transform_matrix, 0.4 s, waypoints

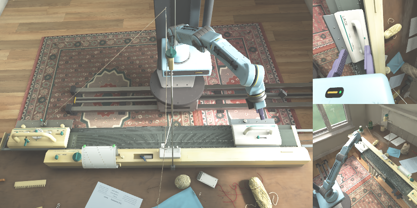R 736 314 949, 44 33 -83, 88 0 47, 44. Base. Camera 1283 -61 1893, -55 -5 -84, -1 100 -6
matrix: -0.155 0.884 0.441 0.736 0.943 -0.001 0.333 0.314 0.295 0.468 -0.833 0.949; gripper: 0.044
base: 0.000 0.000 0.000

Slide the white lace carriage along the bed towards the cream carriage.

matrix: -0.190 0.834 0.518 0.770 0.941 0.003 0.340 0.325 0.282 0.551 -0.785 0.884; gripper: 0.036
